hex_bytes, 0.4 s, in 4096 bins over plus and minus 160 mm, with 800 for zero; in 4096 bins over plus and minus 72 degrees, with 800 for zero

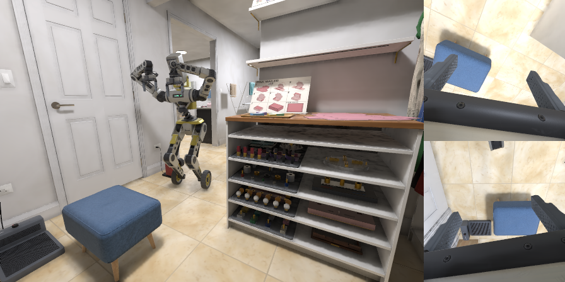R -532 -107 1623, 0 100 0, 94 0 -34, 110. L -272 -52 1386, 0 100 0, 94 0 -34, 110. Base. Camera 957, -1 22 98, 100 2 0

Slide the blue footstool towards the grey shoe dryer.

8037F77FC800800800000800800800800800800000DA47B7752
